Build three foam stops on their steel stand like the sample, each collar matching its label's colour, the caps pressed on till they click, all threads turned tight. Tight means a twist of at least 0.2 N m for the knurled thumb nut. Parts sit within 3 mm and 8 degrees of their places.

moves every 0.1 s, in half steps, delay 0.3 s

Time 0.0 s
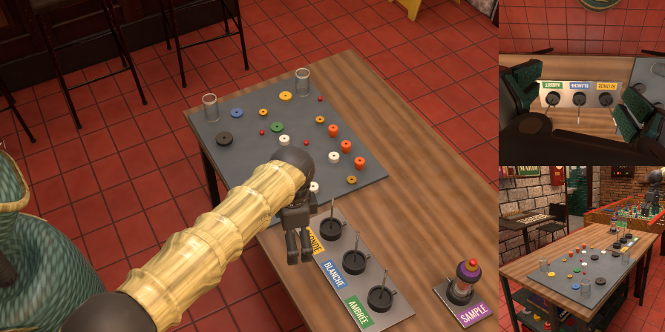C549 R499751418500600500483500598112e439655321

hold
R500496500
R500486500e500486500
R500470500e500470500
R499458502e500458500
R499450502e497456501
R500450500e497456501
R500454500e498458499
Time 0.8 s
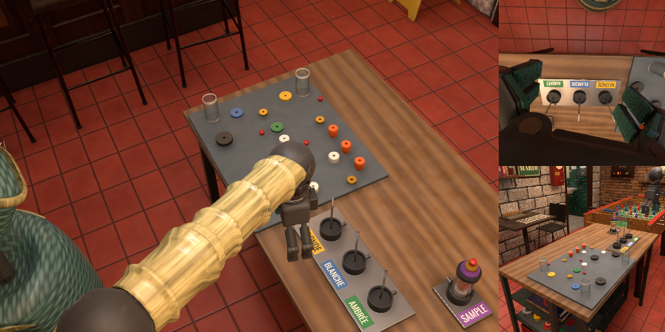C549 R499745418500600500483500598112e439650321

R500458500e500460500
R500460500e500460500
R499460502e500458500
R499460502e500458500
R500460500e500460500
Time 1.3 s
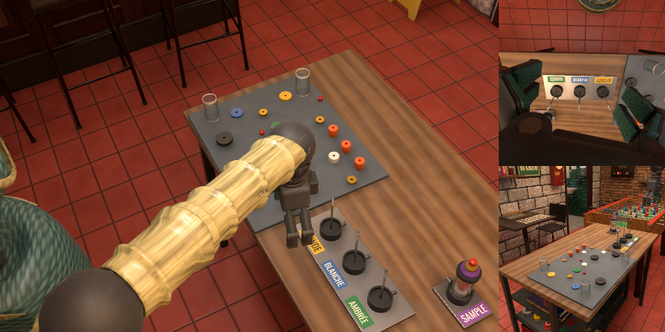C549 R499732418500600500483500598112e439638321

R500462500e500460500
R500462500e500460500
R499468502e503462499
R499480502e504470501
hold
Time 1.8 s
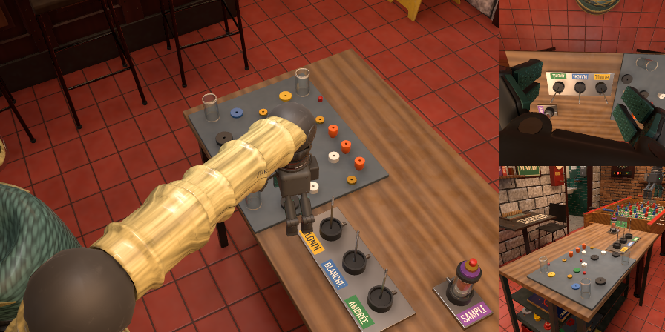C549 R499721418500600500483500598112e439627321

hold
R500498500
hold
hold
B501500502
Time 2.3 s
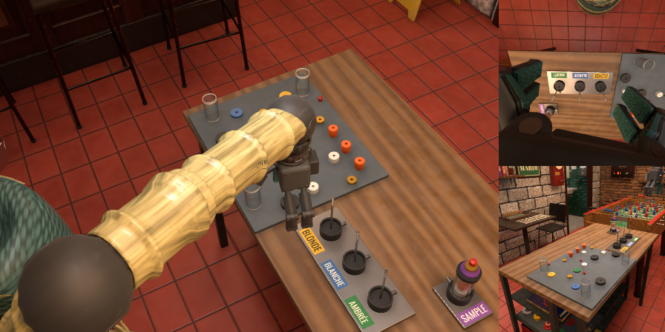C549 R499719418500600500483500598112e440623321

B503500509
B506500520
B510500531
B513501542
R502500504 B516501552
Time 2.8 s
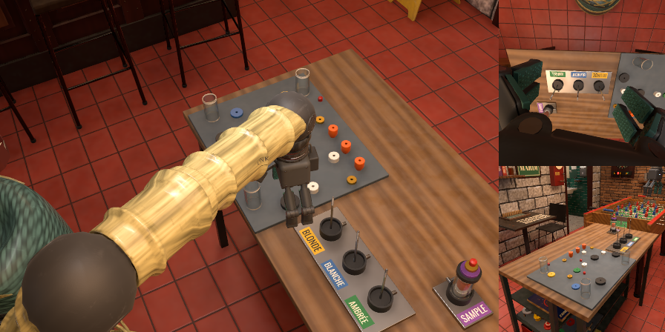C549 R500719425500600500479500598112e443623324

R499500504 B519501560
R499500504 B522501567
B523502572
B524502577
B524502576
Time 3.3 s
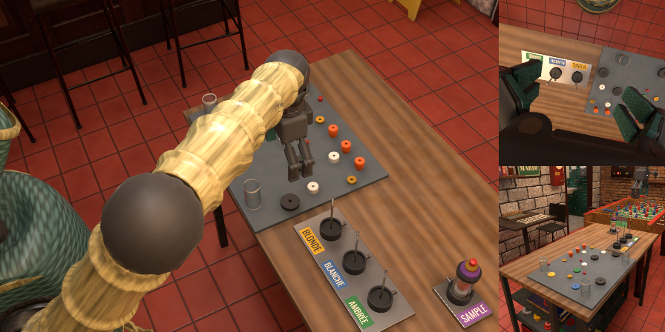C549 R498719457500600500460500592112e462623349

B524502575
B524502573
B523502570
B520501562
B518501555
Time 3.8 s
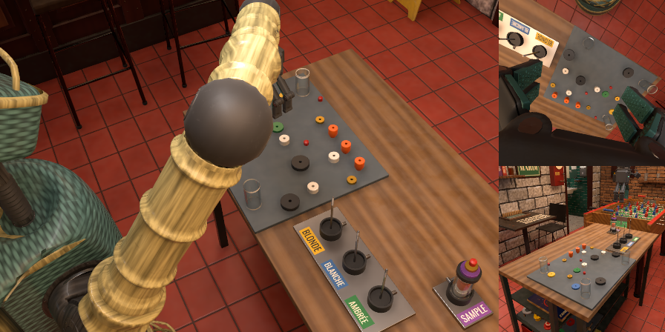C549 R482719507500600500434500575112e481623389

B515501548
B512501538
R499500498 B509501527
R501498496 B505500515
hold
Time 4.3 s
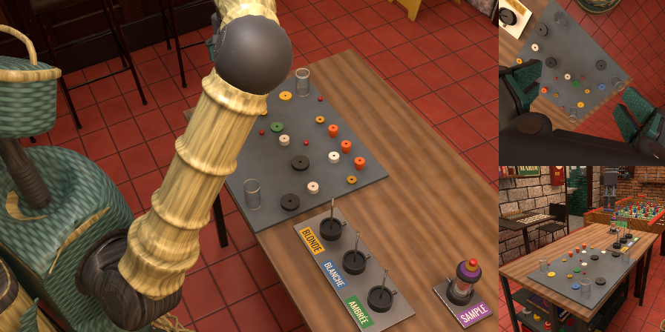C549 R467719531500600500422500562112e486623419

hold
hold
hold
R500500500
hold
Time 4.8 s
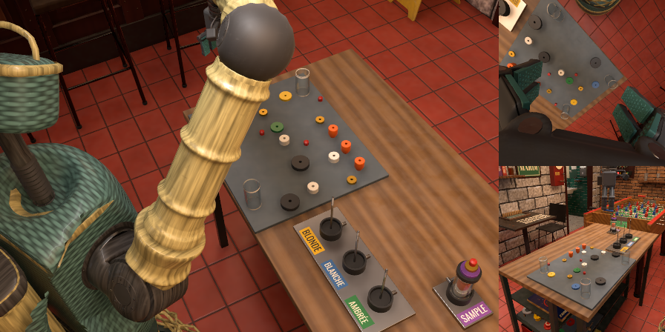C549 R464719534500600500420500560112e487623422

hold
hold
hold
E493502
E471506
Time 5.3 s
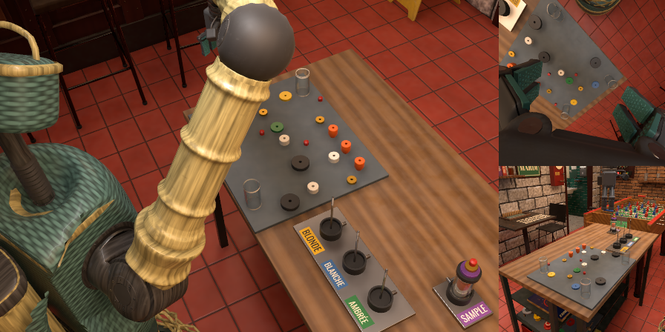C549 R465719534500600500420500560112e487623422

E438514
E407521
E387525
E385525
E402521
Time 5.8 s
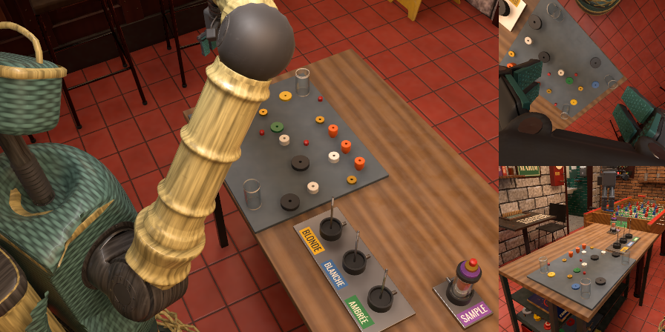C549 R464719534500600500420500560112e487623422

E436514
hold
hold
hold
hold
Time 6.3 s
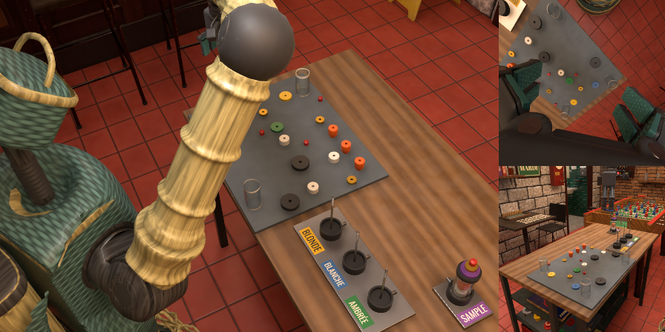C549 R465719534500600500420500560112e487623422

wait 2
R502488497499500502460
R508482493499502502460
R521502486498504503460
R531530478494506505460
R543556472494506505473
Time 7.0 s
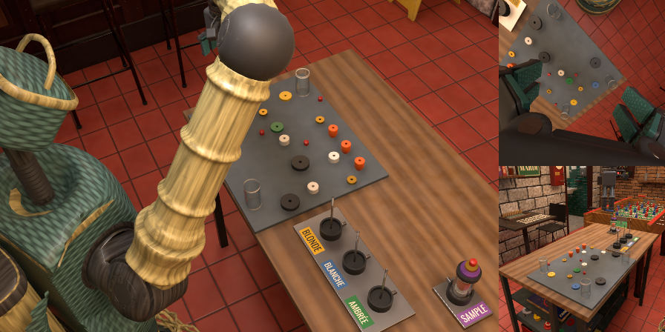C549 R465717533499600499420500560104e487623421

R550574467494506505500e548526493
R552580461494506505500
R556582462494506505500
R553582462494506505500
R552580464494506505500e549536494
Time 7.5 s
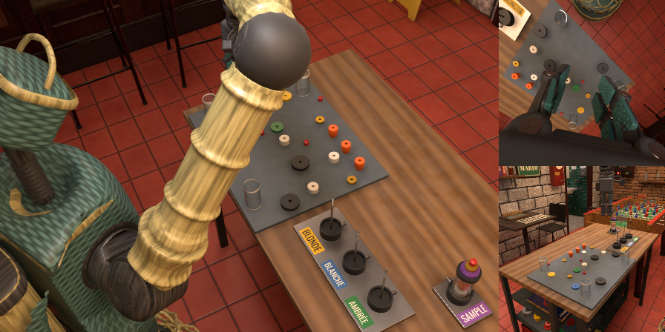C549 R475730526495600495424499564047e497629419

R553580462494506505500
R556580462494506505500
R555582464494506505500
R552580464494506505500e548544496
R553580462494506505500
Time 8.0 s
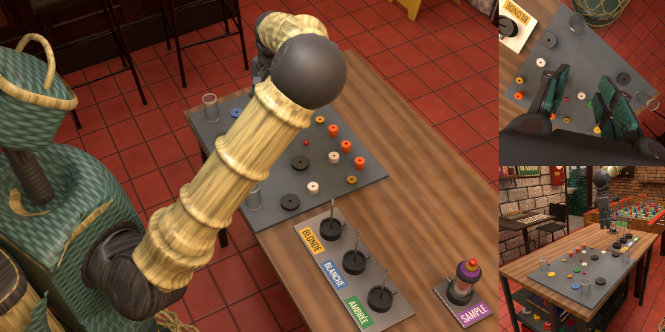C549 R491753515488599489427499569047e510638418

R556580462494506505500
R555582464494506505500
R551580466494506505500e542548497
R544570468494506505500e540546497
R539560472495506504500e530540500
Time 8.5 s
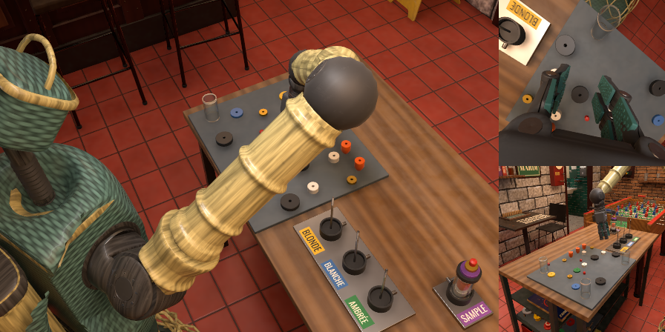C549 R507778504481597483432499573047e522650417

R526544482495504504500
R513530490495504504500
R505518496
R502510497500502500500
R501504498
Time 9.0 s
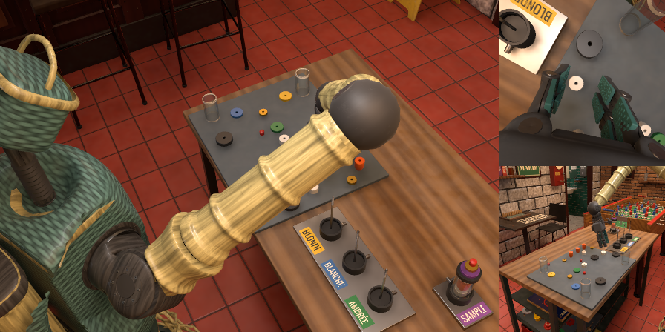C549 R516792498476595480435500576047e530661418

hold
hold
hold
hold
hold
